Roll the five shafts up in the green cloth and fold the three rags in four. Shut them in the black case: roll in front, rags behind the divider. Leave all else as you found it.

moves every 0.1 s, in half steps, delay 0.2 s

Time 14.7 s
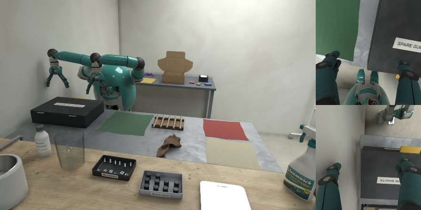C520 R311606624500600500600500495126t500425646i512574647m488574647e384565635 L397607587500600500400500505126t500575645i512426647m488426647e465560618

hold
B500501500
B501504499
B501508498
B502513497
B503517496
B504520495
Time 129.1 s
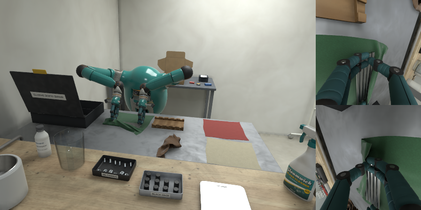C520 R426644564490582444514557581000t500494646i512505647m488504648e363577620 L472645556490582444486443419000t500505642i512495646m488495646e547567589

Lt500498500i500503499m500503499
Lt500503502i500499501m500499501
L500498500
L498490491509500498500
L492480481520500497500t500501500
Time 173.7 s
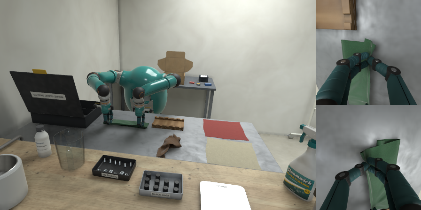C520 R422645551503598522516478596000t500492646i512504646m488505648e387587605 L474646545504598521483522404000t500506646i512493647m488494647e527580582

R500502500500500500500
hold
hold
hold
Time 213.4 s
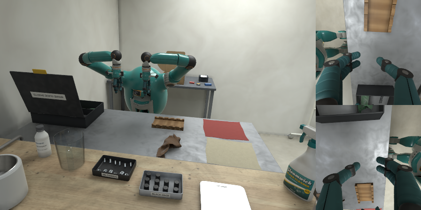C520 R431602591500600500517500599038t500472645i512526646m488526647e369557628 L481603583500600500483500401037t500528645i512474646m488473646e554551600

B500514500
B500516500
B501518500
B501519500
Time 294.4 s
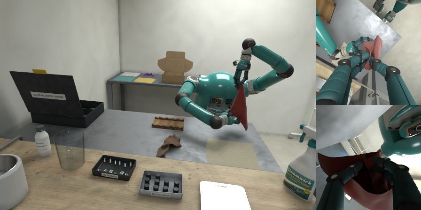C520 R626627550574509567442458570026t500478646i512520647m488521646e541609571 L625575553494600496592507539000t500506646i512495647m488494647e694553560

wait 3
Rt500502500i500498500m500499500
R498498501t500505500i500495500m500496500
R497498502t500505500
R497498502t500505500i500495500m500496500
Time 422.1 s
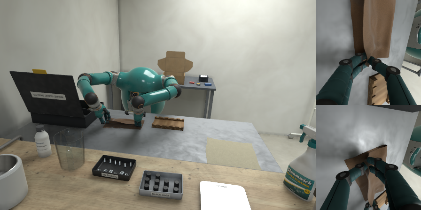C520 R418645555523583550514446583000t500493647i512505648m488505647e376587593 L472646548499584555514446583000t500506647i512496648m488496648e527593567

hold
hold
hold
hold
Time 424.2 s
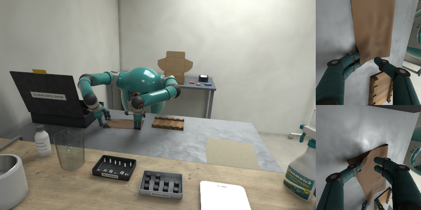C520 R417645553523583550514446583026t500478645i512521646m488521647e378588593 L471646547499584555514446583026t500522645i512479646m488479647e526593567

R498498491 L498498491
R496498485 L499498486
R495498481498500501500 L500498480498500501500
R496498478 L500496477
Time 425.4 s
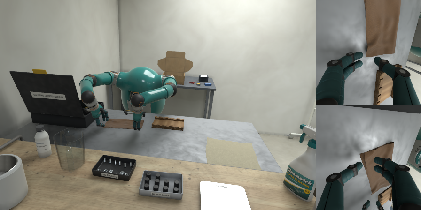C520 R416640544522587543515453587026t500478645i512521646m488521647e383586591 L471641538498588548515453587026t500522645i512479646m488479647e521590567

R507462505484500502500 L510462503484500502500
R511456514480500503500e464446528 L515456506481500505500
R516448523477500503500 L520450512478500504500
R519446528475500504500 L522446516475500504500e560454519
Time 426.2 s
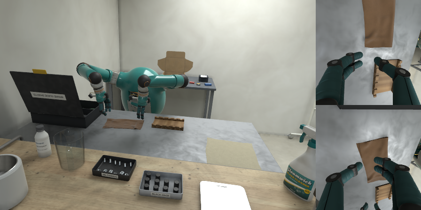C520 R420623549517597517517480597026t500478645i512521646m488521647e370567603 L477623540493597521517480597026t500522645i512479646m488479647e541575573

L499500498500500500500
L500500500
hold
R500500500500498500500t500495500i500506500m500505499 L503498500500498500500t500505500i500495500m500495500
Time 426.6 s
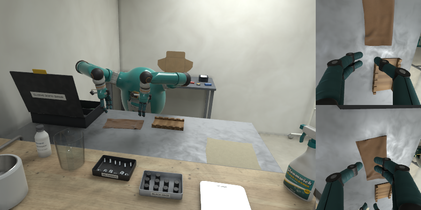C520 R421621550517598514517483597026t500478645i512521646m488521647e370566603 L478622540493598519517483597026t500522645i512479646m488479647e542575573

R504500502498490501500t500487500i500514500m500514499 L507496499500490497500t500506500i500494500
R510500503496482501500t500479500i500521500m500521500 L513494500500484497500
R514500505496474501500t500478500i500522500m500522500 L517492502499480498500t500502500m500498500
R515502506494472502500 L520490502498476497500
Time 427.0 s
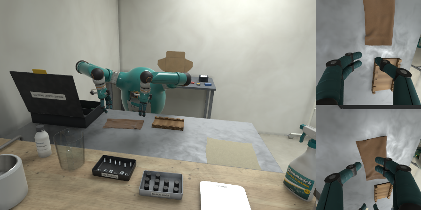C520 R421621550515598514512484598043t500469645i512529647m488529646e370566603 L479621540493598518512483598035t500526645i512475647m488475647e543574573

R516502508494470502500 L521488501499472496500
R516500508494468502500 L521488501499472496500
R517502509494466502500 L524488502496472495500
R519502508494464502500m500501500 L524488502496470495500
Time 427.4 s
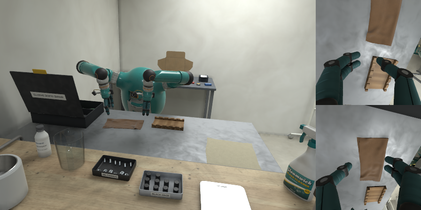C520 R425621552511598513491488599079t500451645i512547647m488547647e372566602 L483619540492598516493483598037t500528645i512473647m488474647e548572575

R517502509494464502500 L524488502499468496500
R517502509494464502500 L524488502499468496500
R519502508494464502500 L525486503499470496500
R519502508494466502500 L525488503499470496500
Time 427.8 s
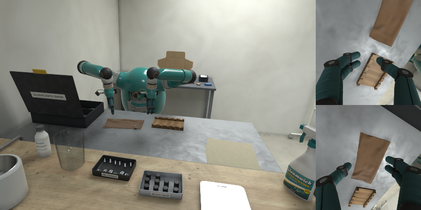C520 R428622553506599511465492593080t500451645i512548647m488548646e374566601 L488616540492599512471486595037t500528645i512473647m488474647e553571578

R516504508494468502500 L525490503498470497500e520486515
R516504508496468501500 L524490502498470497500
R517504509496468501500 L522488503500470497500
R516504508496468501500 L522490503500470497500
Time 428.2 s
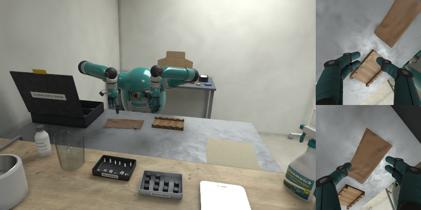C520 R432622555502600508443495582080t500451645i512548647m488548647e376567600 L494614541493599509450489586037t500528645i512473647m488474647e557568581

R516508508497468500500e508498497 L524492502499470498500
R516510508497466500500 L524492502499468498500
R518512506497464500500 L524492502500466497500
R516518508497464500500 L524492502500464497500
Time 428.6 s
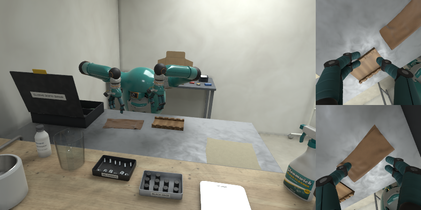C520 R436624557500600505425497566080t500451645i512548647m488548647e377567599 L499611541492599507431490572037t500528645i512473647m488474647e561567584

R516518508497464500500 L524492502499464498500
R516516508496462498500 L525492503499464498500
R516518508496464498500 L525492503500464497500
R515518506497466500500 L522494503500466497500
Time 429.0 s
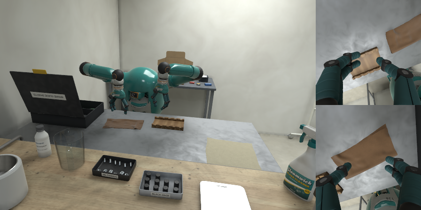C520 R439627558499600503410498543080t500451645i512548647m488548647e378569598 L504610541492600504415491551037t500528645i512473647m488474647e565566587

R515516506499468498500 L520496502499468498500
R512514506499472498500 L518494501500472500500
R509514505497476500500 L516494500500476500500e510492513
R508510504497480500500 L511496501499480498500
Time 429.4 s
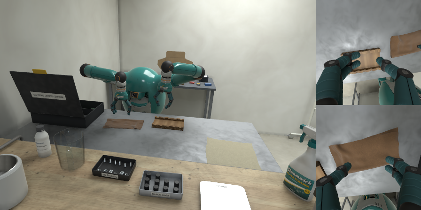C520 R443631559500600501402500519080t500451645i512548647m488548647e379571597 L509609542493600502404493528037t500528645i512473647m488474647e568566589

R505506503 L507498502
R503502500 L503498500500496500500
hold
L500500500
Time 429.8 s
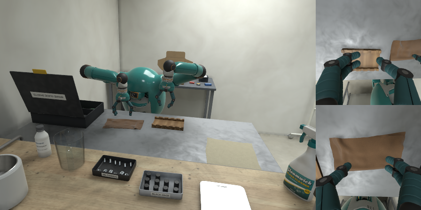C520 R444633560500600500400500508080t500451645i512548647m488548647e379572596 L511608542493600501402493517037t500528645i512473647m488474647e569565591

hold
hold
R500516500
R503532500e500508497
R503544500
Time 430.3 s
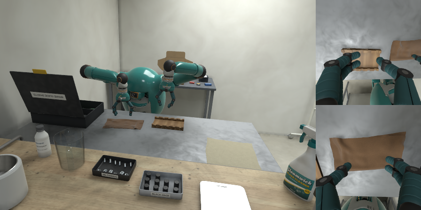C520 R444634560500600500400500508080t500451645i512548647m488548646e379573596 L511608542493600501402493517037t500528645i512473647m488474647e570565591

R503546500
R501546502
R501538502
R500530500
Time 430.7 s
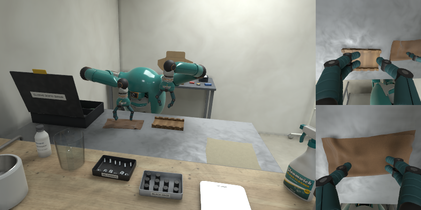C520 R445643560500600500400500508080t500451645i512548647m488548647e379577595 L511608542493600501402493517037t500528645i512473647m488474647e570565591

R502522499
R500516500
R500512500
R500506500
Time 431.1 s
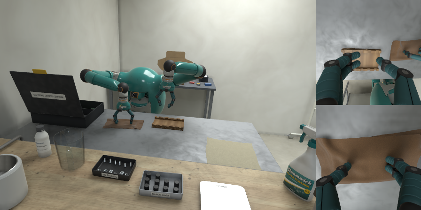C520 R445648560500600500400500508080t500451645i512548647m488548647e379579594 L511608542493600501402493517037t500528645i512473647m488474647e570565591

hold
hold
Rt500505500i500495500m500495500
hold
Ri500495500m500495500
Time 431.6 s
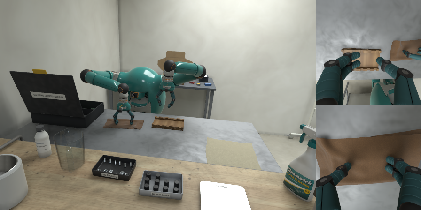C520 R445649560499600500400500508080t500451645i512548646m488548646e379580594 L511608542493600501402493517037t500528645i512473647m488474647e570565591

Rt500503500i500495500m500495500
Ri500495500m500495500
Rt500505500i500495500m500495500
Rt500505500i500495500m500495500
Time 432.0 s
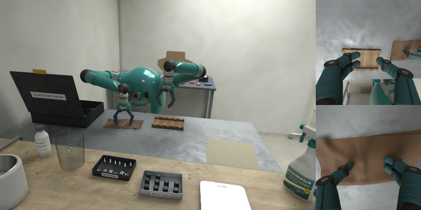C520 R445649560499600500400499508071t500456645i512543646m488543646e379580594 L511608542493600501402493517037t500528645i512473647m488474647e570565591

Rt500505500i500495500m500495500
Rt500505500i500495500m500495500
Rt500505500i500495500m500495500
Rt500505500i500495500m500495500
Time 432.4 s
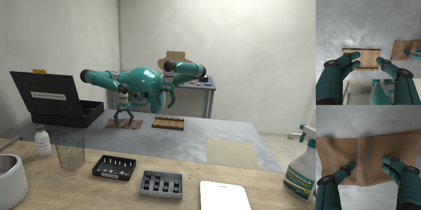C520 R445649560500600500400500508061t500461645i512538646m488538646e379580594 L511608542493600501402493517037t500528645i512473647m488474647e570565591

Rt500505500i500495500m500495500
Rt500505500
Rt500505500i500496500m500496500
Rt500505500i500496500m500496500
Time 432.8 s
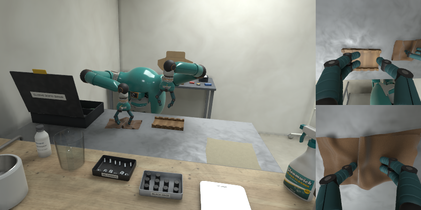C520 R445649560500600500400500508050t500466645i512533646m488533646e379580594 L511608542493600501402493517037t500528645i512473647m488474647e570565591

Rt500505500i500496500m500496500
Rt500505500i500496500m500496500
Rt500505500i500496500m500496500
Rt500505500i500496500m500496500
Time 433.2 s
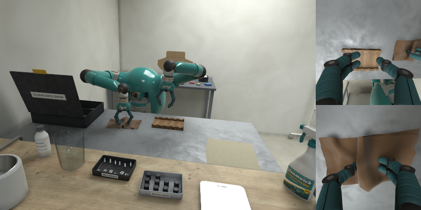C520 R445649560500600500400500508041t500471645i512529646m488529646e379580594 L511608542493600501402493517037t500528645i512473647m488474647e570565591

Rt500505500i500496500m500496500
Rt500504500m500496500
Rt500504501i500496501m500496501
Rt500504501
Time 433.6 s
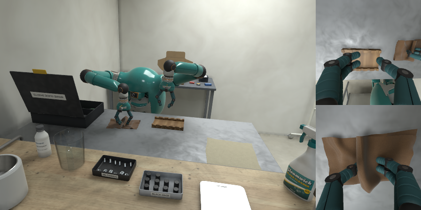C520 R445649560500600500400500508031t500477645i512525646m488525646e379580594 L511608542493600501402493517037t500528645i512473647m488474647e570565591

Rt500505500i500496500m500496500
Rt500506500i500495500m500495500
Rt500506500i500495500m500495500
Rt500505500i500495500m500495500
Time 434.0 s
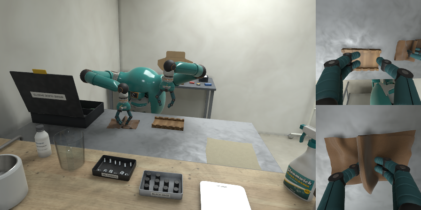C520 R445649560500600500400500508022t500482646i512521647m488521647e379580594 L511608542493600501402493517037t500528645i512473647m488474647e570565591

Rt500505500i500495500m500495500
Rt500505500i500495500m500495500
Rt500505500i500495500m500495500
Rt500505500i500495500m500495500
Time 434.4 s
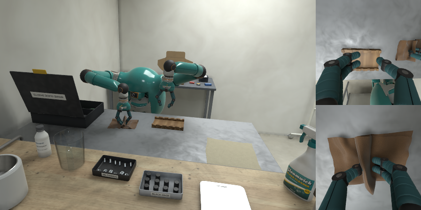C520 R445649560500600500400500508009t500489645i512515646m488515646e379580594 L511608542493600501402493517037t500528645i512473647m488474647e570565591

Rt500505500i500495500m500495500
Rt500505500i500494500m500495500
Rt500501500i500494500m500494500
Ri500493499m500493499
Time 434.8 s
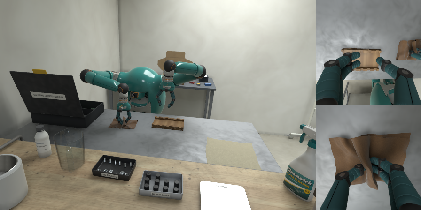C520 R445649560500600499400500508002t500493646i512512647m488511647e379580594 L511608542493600501402493517037t500528645i512473647m488474647e570565591

Rt500501499i500497499m500492499
Rm500492499
Rt500505498i500496498m500496498
Rt500508496i500493497m500495497
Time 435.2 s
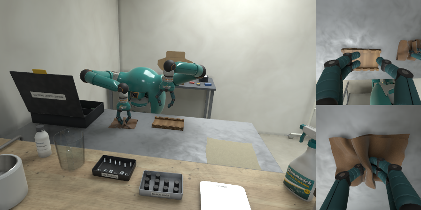C520 R445648560500600499400500508001t500491647i512510648m488508648e379579594 L511608542493600501402493517037t500528645i512473647m488474647e570565591

Rt500512495i500491497m500493496
hold
Ri500491497
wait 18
R498498501t500513494i500490496m500490496
R498490501i500489496
R500480500t500513494
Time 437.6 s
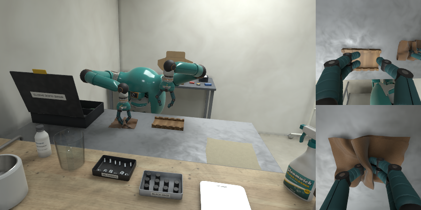C520 R445648560500600500400500508000t500492646i512509647m488507647e379579594 L511608542493600501402493517037t500528645i512473647m488474647e570565591

R500474500t500513494
R500472500
R500472500
R500470500
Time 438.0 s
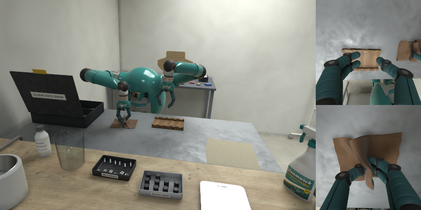C520 R445643560500600500400500508000t500492646i512508647m488507647e379577594 L511608542493600501402493517037t500528645i512473647m488474647e570565591

R500470500
R500468500
R499466498
R500466500e503476508
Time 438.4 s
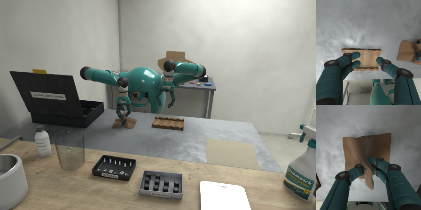C520 R445637560500600500400500508000t500492646i512508647m488507647e379574595 L511608542493600501402493517037t500528645i512473647m488474647e570565591

R498464504
R497460505500502500500
R497460505500504500500
R494460505500504500500
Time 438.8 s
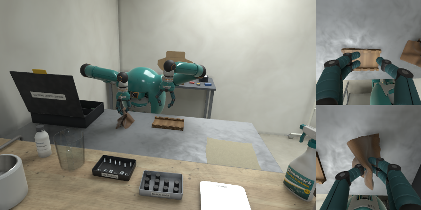C520 R444629561500600500400500508000t500492646i512508647m488507647e379570597 L511608542493600501402493517037t500528645i512473647m488474647e570565591

R493458508501506502500
R492458509500506500500
R490458510500506500500
R486460511502510499500
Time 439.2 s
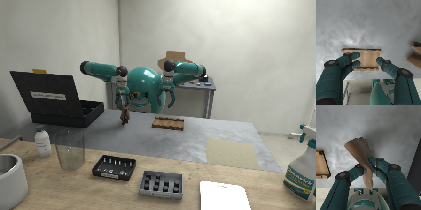C520 R443620562500600500401500512000t500492646i512508647m488507647e378566599 L511608542493600501402493517037t500528645i512473647m488474647e570565591

R480458513500514500500
R474460518500518500500
R467458523501522502500
R466460524501524502500
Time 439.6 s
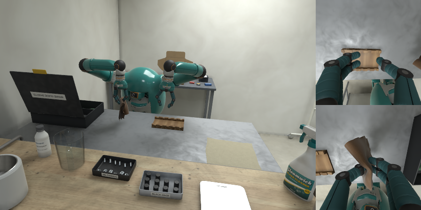C520 R440612565500600500402500520000t500492646i512508647m488507647e376563602 L511608542493600501402493517037t500528645i512473647m488474647e570565591

R466464521500524500500
R469468519500520500500
R475474517501516502500e483482524
R487486510
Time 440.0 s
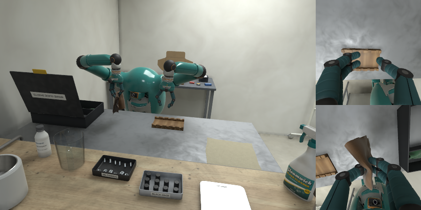C520 R432603570500600500408500538000t500492646i512508647m488507647e369558609 L511608542493600501402493517037t500528645i512473647m488474647e570565591

R497496502500504500500
hold
hold
hold
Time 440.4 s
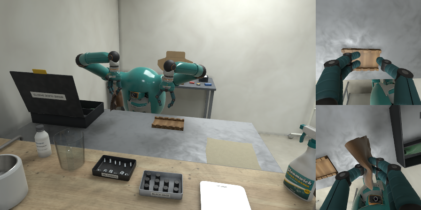C520 R430601572500600500409500542000t500492646i512508647m488507647e368556611 L511608542493600501402493517037t500528645i512473647m488474647e570565591

hold
hold
hold
hold
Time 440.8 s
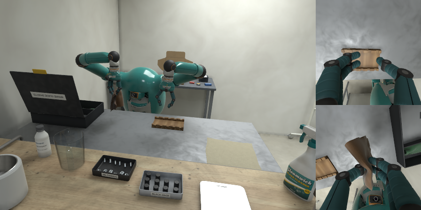C520 R430601572500600500409500542000t500492646i512508647m488507647e368556611 L511608542493600501402493517037t500528645i512473647m488474647e570565591

hold
hold
hold
hold
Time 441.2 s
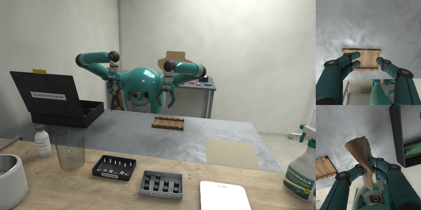C520 R430601572500600500409500542000t500493646i512508647m488507647e368556610 L511608542493600501402493517037t500528645i512473647m488474647e570565591

hold
hold
hold
hold
hold
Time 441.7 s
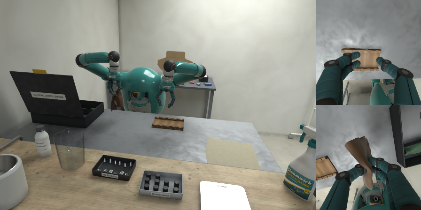C520 R430601572500600500409500542000t500493646i512508647m488507647e368556610 L511608542493600501402493517037t500528645i512473647m488474647e570565591

hold
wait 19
R483498508500508500500 L500500500502490499500
R468496517500518500500 L500500503502478499500
R456496525500524500500 L499500506503472500500
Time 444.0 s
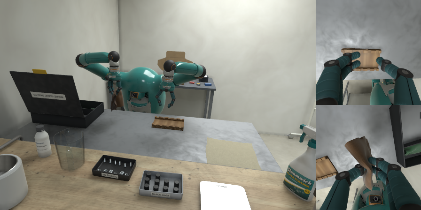C520 R430601572500600500410500543000t500493646i512508647m488507647e368556610 L511608542493600501402493516037t500528645i512473647m488474647e570565591

R451496528500528500500 L501500504503468500500
R449494529500530500500 L501500504503464500500
R447494529502532499500 L502500506502462499500
R445496530502532499500 L502500506502462499500
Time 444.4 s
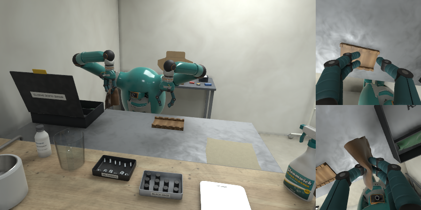C520 R419600578500600499421500561000t500493646i512508647m488507647e358557619 L511608543493600501401493490037t500528645i512473647m488474647e570565591

R445496530501532502500 L499500506503464500500
R448496531501532502500e464500548 L499500506503464500500e501492507
R451498528501530502500 L501500504503464500500
R452500530501530502500 L502500506503464500500
